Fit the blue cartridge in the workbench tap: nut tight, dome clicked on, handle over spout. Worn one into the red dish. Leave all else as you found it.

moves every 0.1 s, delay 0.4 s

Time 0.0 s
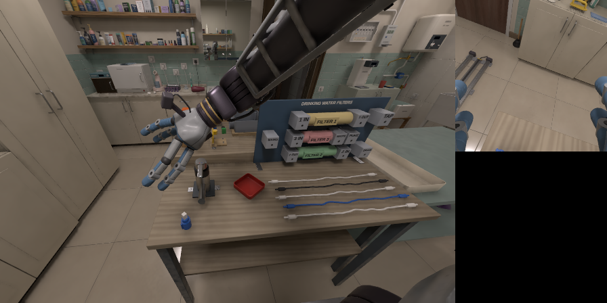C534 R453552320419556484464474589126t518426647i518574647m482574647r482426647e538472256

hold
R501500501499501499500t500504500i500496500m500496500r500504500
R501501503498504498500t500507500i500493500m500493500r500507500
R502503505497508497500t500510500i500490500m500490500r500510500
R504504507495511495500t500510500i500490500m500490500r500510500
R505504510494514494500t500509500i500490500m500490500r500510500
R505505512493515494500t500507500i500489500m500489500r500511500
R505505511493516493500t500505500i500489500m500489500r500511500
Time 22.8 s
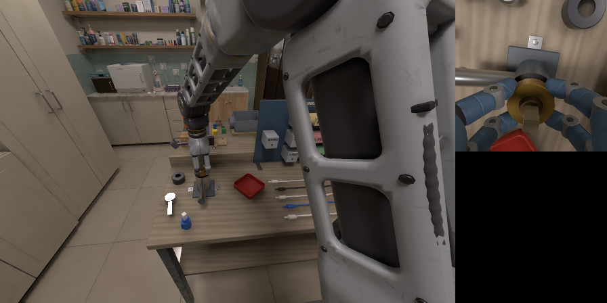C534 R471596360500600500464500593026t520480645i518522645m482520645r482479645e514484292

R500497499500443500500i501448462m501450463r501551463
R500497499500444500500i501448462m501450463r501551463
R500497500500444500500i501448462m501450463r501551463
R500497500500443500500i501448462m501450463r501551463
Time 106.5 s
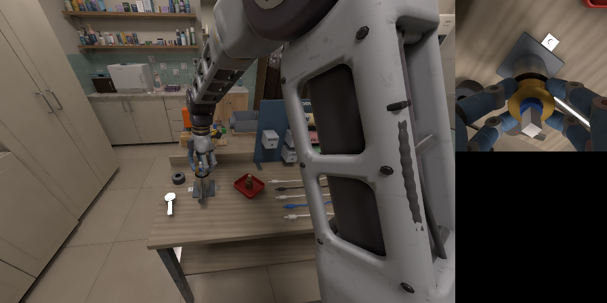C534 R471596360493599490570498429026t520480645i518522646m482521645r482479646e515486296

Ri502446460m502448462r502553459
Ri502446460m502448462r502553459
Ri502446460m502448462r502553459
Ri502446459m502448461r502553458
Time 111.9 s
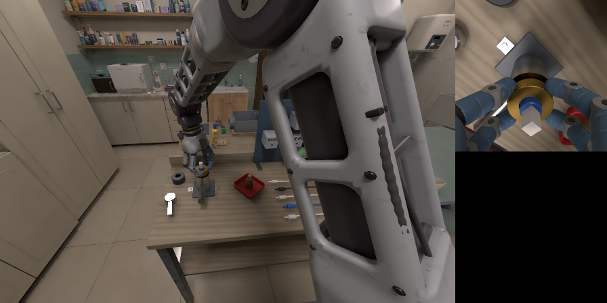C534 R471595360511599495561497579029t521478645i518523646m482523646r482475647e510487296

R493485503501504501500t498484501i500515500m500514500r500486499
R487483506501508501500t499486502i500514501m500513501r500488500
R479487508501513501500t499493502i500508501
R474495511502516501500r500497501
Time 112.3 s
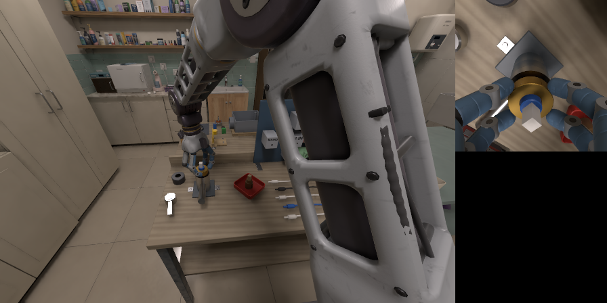C534 R471594360511599494562498578034t520475645i518526646m482525645r482474646e510487295

R471504512502518502500
R472510512502519502500i500499500
R473515511502518502500
R475519510503518502500
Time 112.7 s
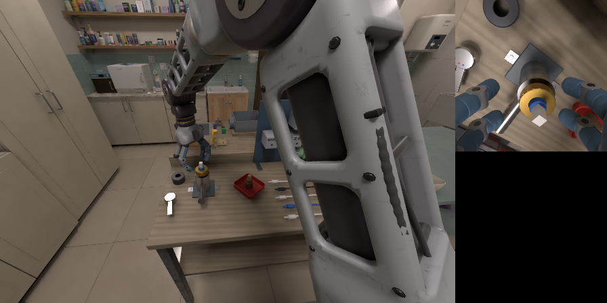C534 R464588363508599495573497569063t519461647i518540647m482538646r482461646e509487295

R478523509503519502500
R481526508502519502500
R483527507502517502500
R485526506502516502500
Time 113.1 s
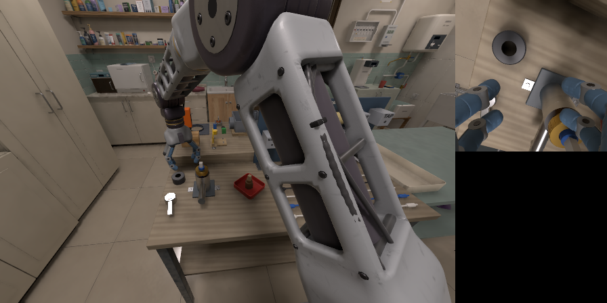C534 R452592368505600496589498546062t518461647i518539647m482539646r482460647e502493301

R488519504502512502500
R493512503502508501500
R497505501501504501500
R499502501
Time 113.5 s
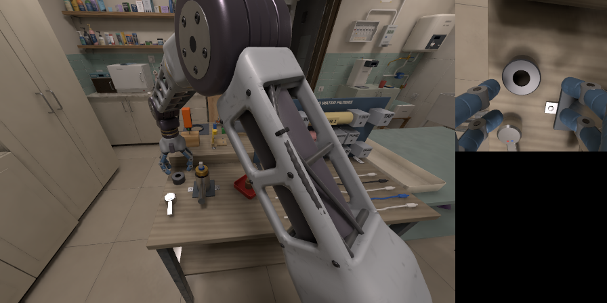C534 R444604371502600498598499521062t518461647i518539647m482539646r482461647e496499306

hold
R500500500
hold
R500503500
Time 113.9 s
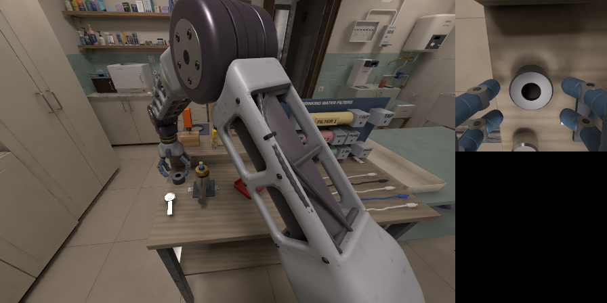C534 R441608373500600500599500510062t518461647i518539647m482539646r482461647e494502308

R500506501
R500512501
R500515501
R500517500
R500516500
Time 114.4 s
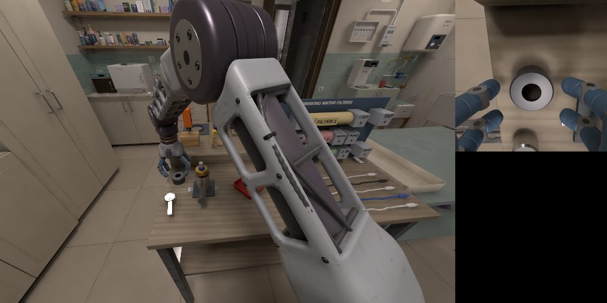C534 R441609373500600500599500511062t518461647i518539647m482539646r482461647e494502308

R500512500
R500508500
hold
hold
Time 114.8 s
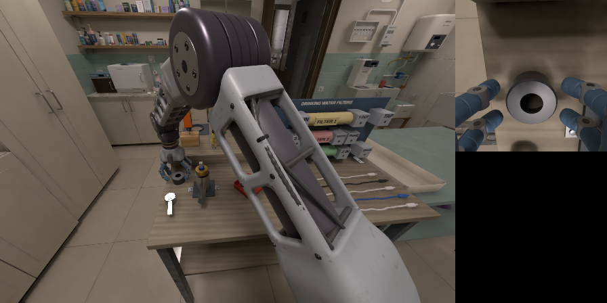C534 R441615373500600500599500511062t518461647i518539647m482539646r482461647e492505310

hold
Rt500504500i500496500m500497501r500504500
Rt500507500i500493500m500493501r500507500
Rt500510500i500490500m500490500r500510500
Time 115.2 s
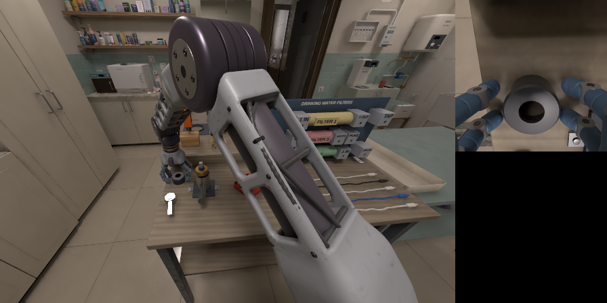C534 R441618373500600500599500511062t518461647i518539647m482539646r482461647e492506311

Rt500511500i500489500m500488500r500511500
Rt500504500m500492500
Rt500512496i500483495m500483495r500516495
Rt500528488i500462483m500461482r500538483
Rt500542477i500447465m500445464r500555465
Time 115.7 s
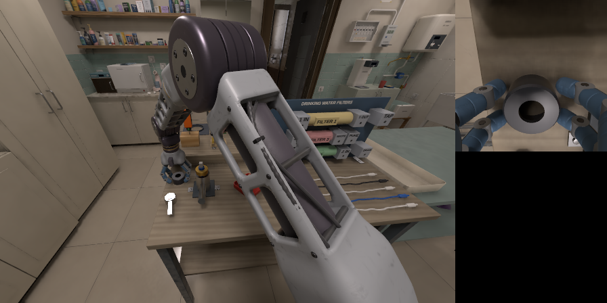C534 R441618373500600500599500511047t518469647i518532647m482532647r482468647e492506311

R501498500t500542476i500445462m500444461r500556462
R501495500i500446463
R503487499t498539478
R506477497
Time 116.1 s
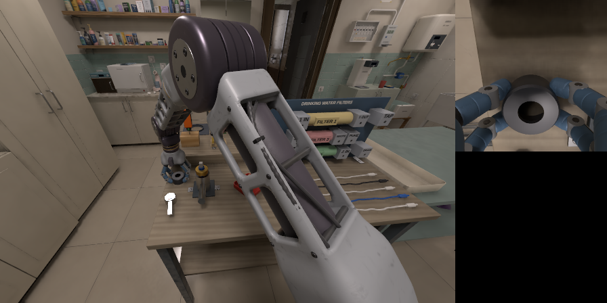C534 R441618373500600500599500511036t519474646i518526646m482527646r482472646e492506311

R512466495
R518459493
R521454492
R522453491
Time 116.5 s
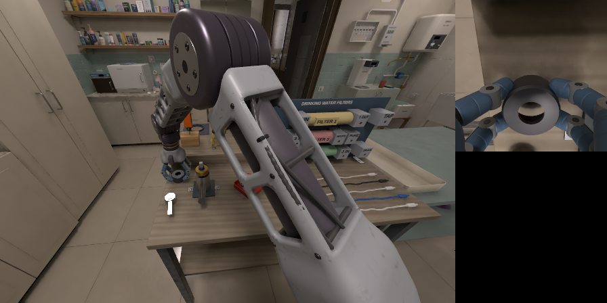C534 R442614373500600500599500511033t520476645i518526645m482527646r482473646e493505310

R523455490
R526459489
R530468488
R535481486
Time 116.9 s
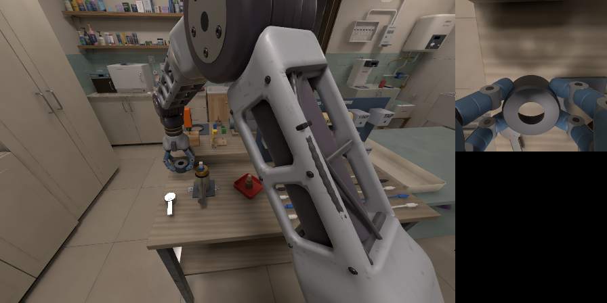C534 R450596370499600500599500511034t520476645i518526645m482527646r482473646e500495303

R534492486
R525497489
R514499495
R506500498
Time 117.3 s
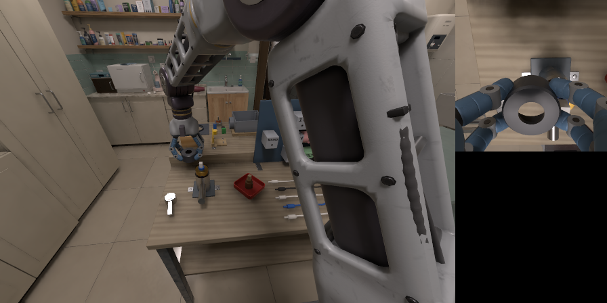C534 R462581365499600500599501511034t520476645i518526645m482527646r482473646e511486293

hold
hold
hold
R499503500
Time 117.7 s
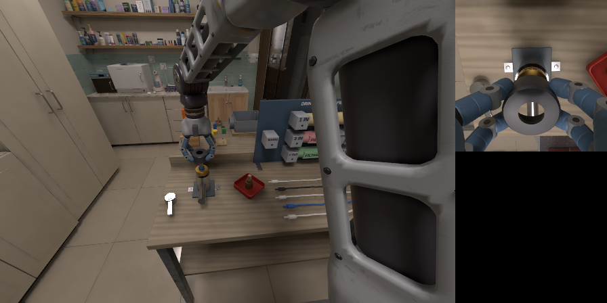C534 R471579361499600500599501511034t520476645i518526645m482527646r482473646e517481287

R499506500
R500511500
R500515500
R499518501
R499518500t498538479i501446463m501444461r501555462
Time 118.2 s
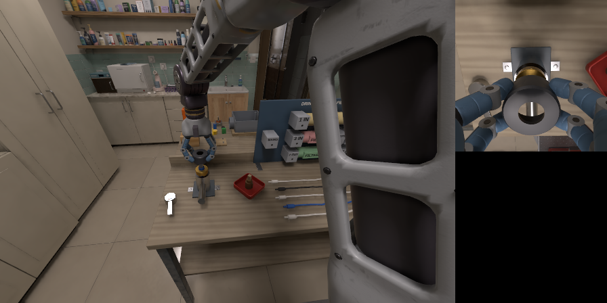C534 R471580361500600500599500511034t520476645i518526645m482527646r482473646e517481287

R500517500i501446463m501444461r501555462
R500515500i501446463m501444461r501555462
R500513500i501446463m501445461r501555462
R500513500i502446463m501444461r502554463
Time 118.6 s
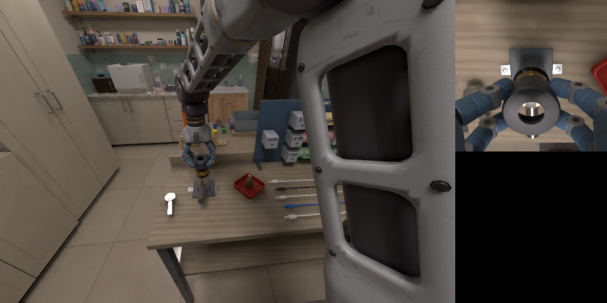C534 R471587361500600500599500511034t520476645i518526645m482527646r482473646e516482289

R500513500i502446463m502445461r502554463
R500513500i502446463m502445461r502554463
R500512501i502446463m502444461r502554463
R500514501i502446463m502445462r502554463
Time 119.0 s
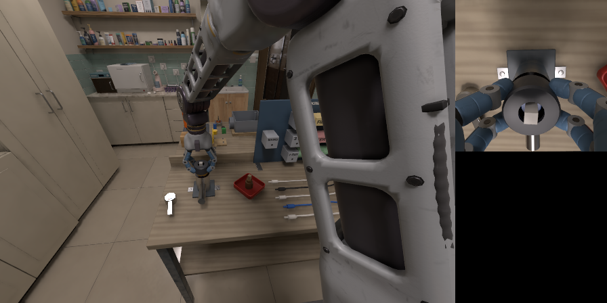C534 R471593361500600500599500511034t520476645i518526645m482527646r482473645e515484291

R500516501t498539478m500445463r500554464
R500516501
R500516501
hold
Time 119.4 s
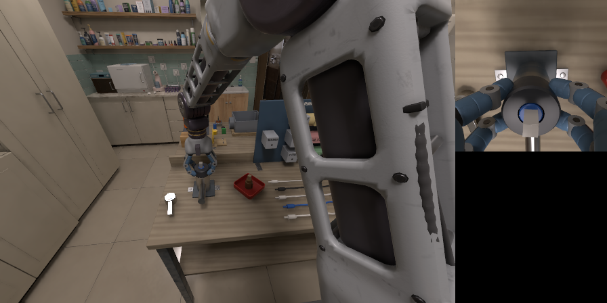C534 R471597361500600500599500511033t520476645i518525645m482527645r482473645e514485293

hold
R500514501
R500511501
R500507501
R500503501
R500500501
R500499501
R500499501
hold
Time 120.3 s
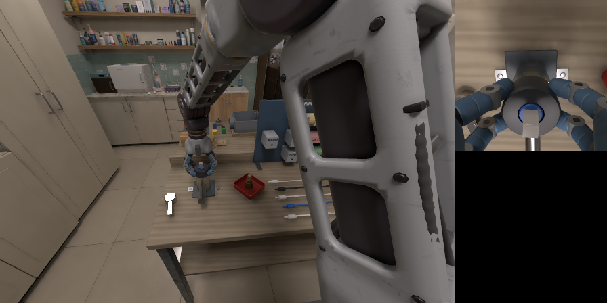C534 R471597361500600500599500511033t520476645i518525645m482527645r482473645e514485293

hold
Rt499521492i500468487m500467487r500532487
R500499501500499500500t500501500i500499500m500499500r500501500
Rt500499500i500500501m500500501r500500501
hold
Rt500500499i500499500m500499500r500501500
Ri500500499m500500499r500501499
R500496501t500496500i500504499m500504499r500497499
R500490501t499490501i500510500m500509500r500492500
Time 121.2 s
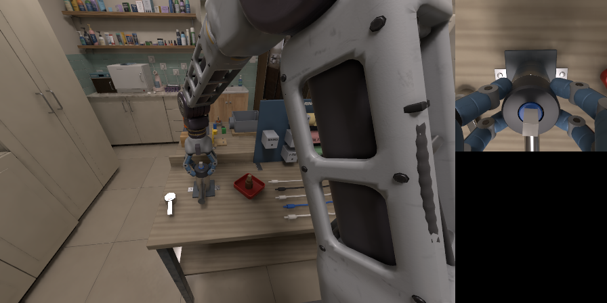C534 R471596360500600499599500511038t520473645i518528646m482529646r482471646e514485293

R499480500t498488501i500511500m500510500r500490500
R496472498t499493501i500507501m500506501r500493501
R490468494r500497501
R483470491
R473484486m500499500r500501500
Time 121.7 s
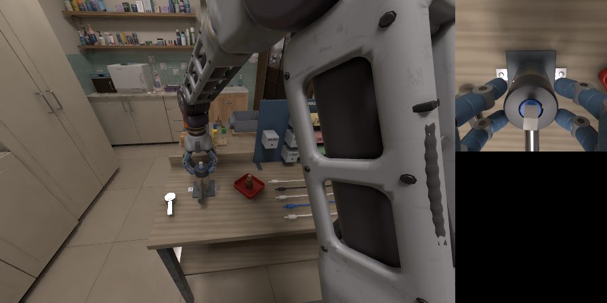C534 R471593361500600500599500511051t520467646i518534646m482535646r482466646e514484292

R466499483
R465515482500501500500
R468526484
R473536486
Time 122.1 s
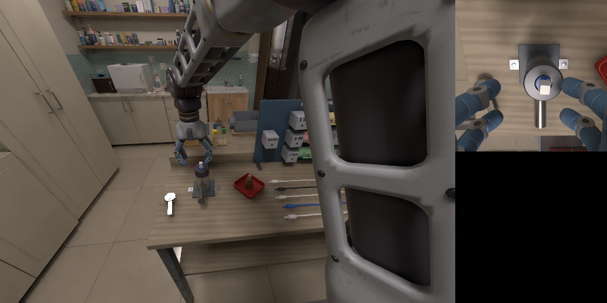C534 R466581358500600500599500511060t519462646i518539647m482539647r482461647e515482287

R477541488
R480543489
R481540490
R486529492
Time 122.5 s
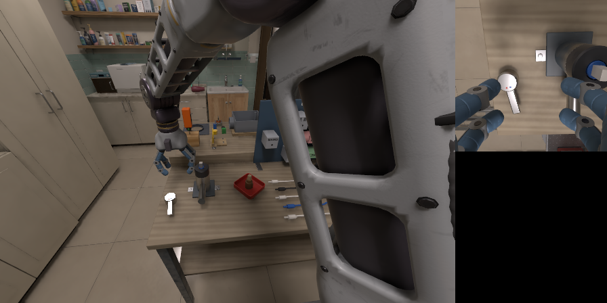C534 R451588351500600500599500511060t519462646i518538647m482538647r482461647e508484287

R491519495
R496509498
hold
hold
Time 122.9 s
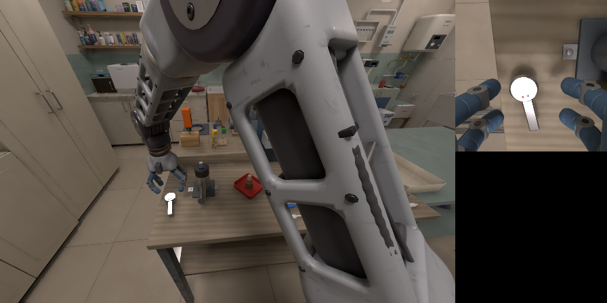C534 R443605346500600500599500511060t519462646i518538647m482538647r482461647e499489291

hold
R500500500500498500500t499502500i500498500m500498500r500502500
R500502499500495500500t499505500i500495500m500495500r500505500
R500505499500492500500
R500507499500489500500t500505500i500493499m500493499r500507499
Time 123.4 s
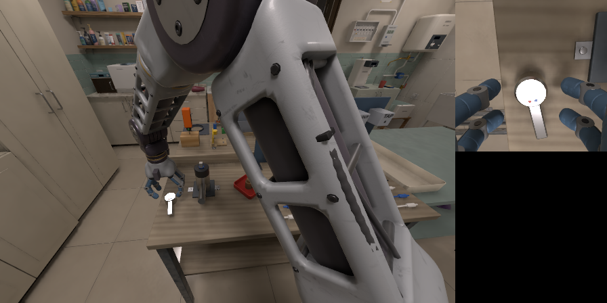C534 R441609345500600500599500511060t519462646i518538647m482538647r482461647e496491293

R500510500500490500500t500518496i500473493m500473493r500527493
R500513500500493500500t500504499i500494499m500494499r500506499
R500515500t500496501i500505501m500505501r500495501
R500515500
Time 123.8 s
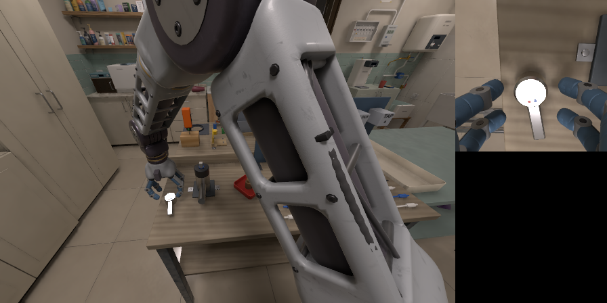C534 R441610345500600500598500517053t518466646i518535647m482535647r482465647e496492293

R500512500
R500508500
hold
hold
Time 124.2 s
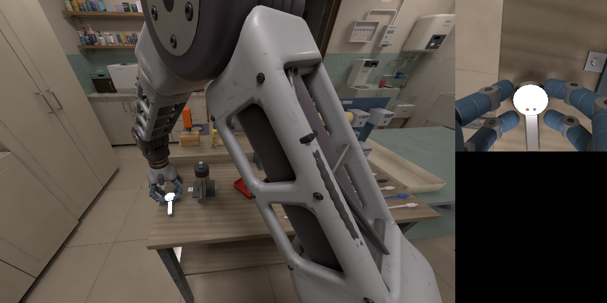C534 R441615345500600500596500528035t518473645i518524645m482524645r482476645e494493294

hold
Rt500504500i500497500m500497500r500503500
Rt500507500i500493500m500493500r500507500
Rt500510500i500490500m500490500r500510500
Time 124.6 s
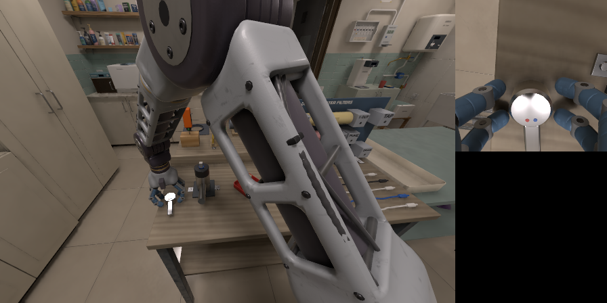C534 R441619345500600500596500528049t518467647i518532646m482532646r482467646e493495296

Rt500511500i500489500m500489500r500511500
Rt500505500
Rt500512496i500484495m500484495r500516495
Rt500526487i500464481m500463481r500536481
Rt500539475i500450463m500448462r500551462
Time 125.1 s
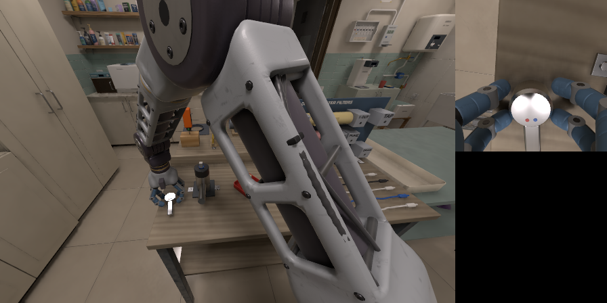C534 R441619345500600500596500528037t518473647i518527646m482527646r482473646e493495296

R500498500t500539474i500449460m500448459r500552459
R500495500t499536477i500451462m500448459r500553459
R503487501t498533479r500552460
R507476504500501500500i500450461r500552461
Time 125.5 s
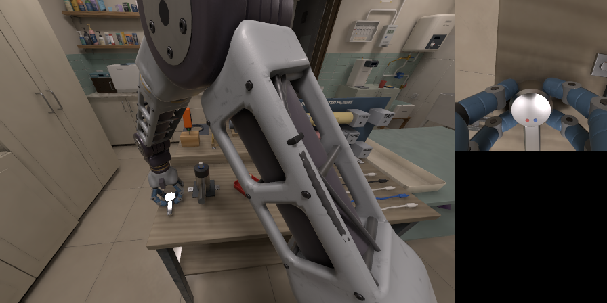C534 R441619345500600500596500528022t518481646i518519645m482520646r482480646e493495296

R513465507500503500500m500448460r500551461
R518458510500505500500
R521453511500506500500
R522452512500506500500
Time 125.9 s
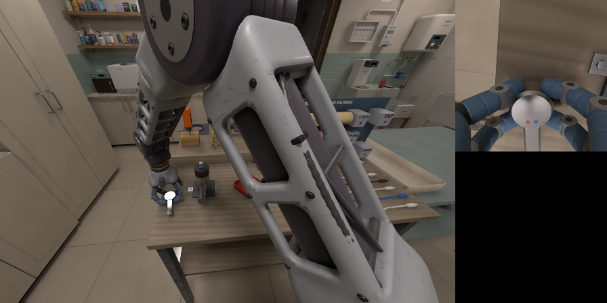C534 R442616345500600500596500528015t520486643i518518645m482520645r482480645e494494295

R524455512500505500500
R527459514500505500500
R531468516500505499500
R536482519500505499500t497531480i501450461m501448459r501551461
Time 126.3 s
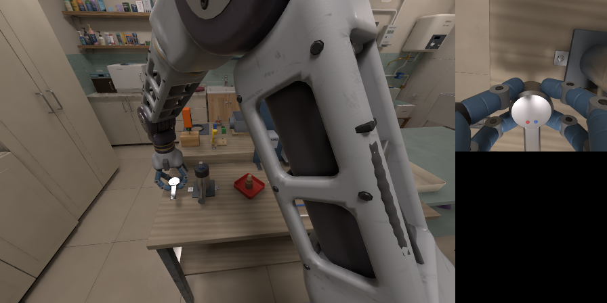C534 R449599349500600500598500521015t520486643i518518645m482519645r482480645e503487290

R533493517500505500500
R525497513
R514499507500502499500
R506501503
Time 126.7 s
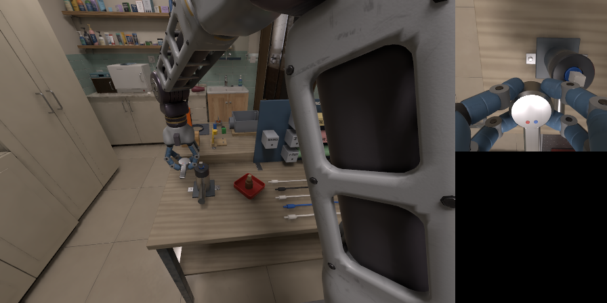C534 R460582355500600500599500514015t520486643i518518645m482519645r482480645e513482286

hold
R500500500
Rt497531481i501451461m501448459r501552461
R499500500499501500500i501451461m501448459r501552461
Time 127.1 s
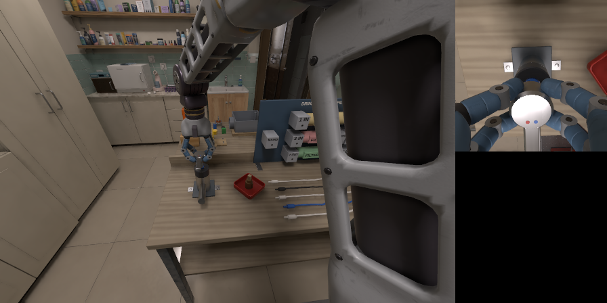C534 R471580360500600500600500508015t520486643i518517645m482519645r482480645e517481287

R499501500499502500500i501451461m501448459r501552461
R499503501499504499500i501451461m501448459r501552461
R499505500498505499500i502451461m501448459r502552461
R498508500498504499500i502451461m502448458r502552460
R499509500i502451461m502448458r502552461
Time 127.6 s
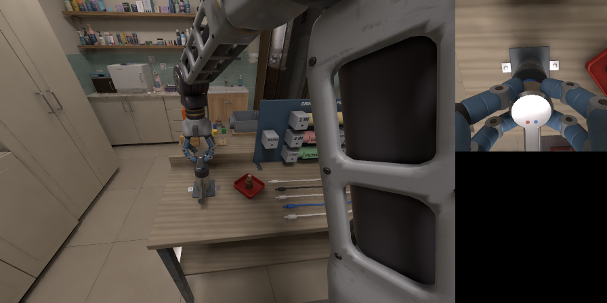C534 R471580361500600500600500508015t520486643i518517645m482519645r482480645e517481287

R500510500i502451461m502448458r502552460
R500510500i502451461m502448458r502552460
R500510500t497531482i502451461m502448458r502552461
R500513500i502451461m502448458r502552461
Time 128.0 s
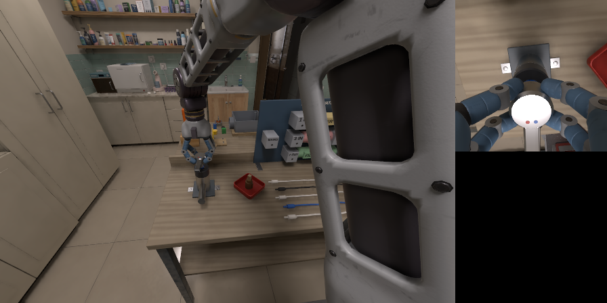C534 R471582361502600497600499502015t520486643i518517645m482519645r482480645e516482289

R500515500i502451461m502448458r502552461
R500517500i502451461m502448458r502552460
R500515500i502451461m502448458r502552460
R500515500t498533478i500451462m500449461r500552462
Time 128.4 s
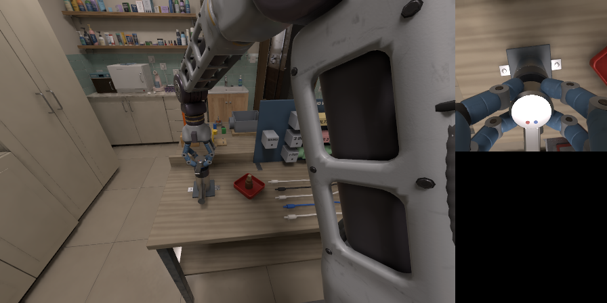C534 R471586361502600497600498501015t520486643i518517645m482520645r482480645e515483291

R500516500
hold
hold
R500514500
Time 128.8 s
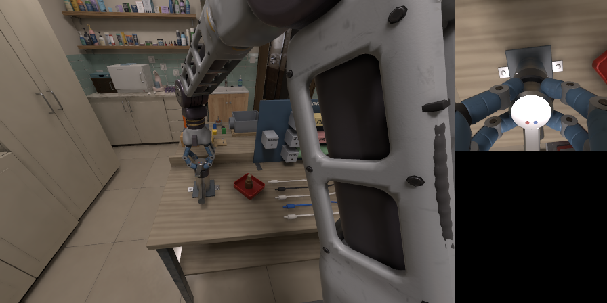C534 R471589361501600498600499501015t520486643i518517644m482519645r482480645e515484292

R500511500
R500506500
R500502500
R500499500
R500497500
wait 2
R500498500t499518491i500471485m500469485r500531485
